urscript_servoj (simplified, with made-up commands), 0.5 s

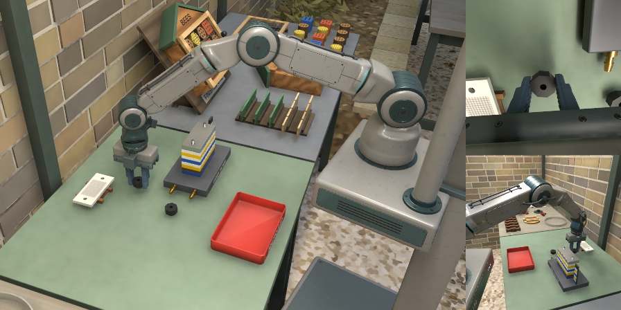R joints -24 67 17 61 -19 54 -61, 618 357 35, -1 0 -100, -97 -24 1, 32. Torso joints 570. Base. Camera -134 1168 944, 40 -70 -60, -85 -52 5
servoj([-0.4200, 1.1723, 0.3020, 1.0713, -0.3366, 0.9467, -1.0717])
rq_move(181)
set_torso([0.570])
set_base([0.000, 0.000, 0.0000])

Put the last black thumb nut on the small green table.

servoj([-0.4268, 1.2082, 0.2919, 1.0527, -0.3367, 0.9271, -1.0494])
rq_move(254)
set_base([0.000, 0.000, -0.0001])
